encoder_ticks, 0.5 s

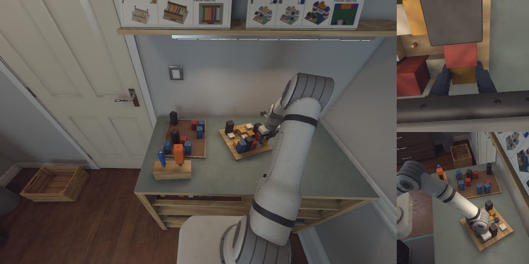R joints 24 47 92 0 41 -43, 602 -236 60, 1 0 -100, 33 -94 0, 36. Torso joints 583. Base. Camera 4 151 755, 69 1 -72, 1 -100 0
2317,2584,3094,2050,2511,1559,36,583,0,0,2048

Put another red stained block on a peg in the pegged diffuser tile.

2317,2578,3095,2052,2516,1557,47,583,0,0,2048
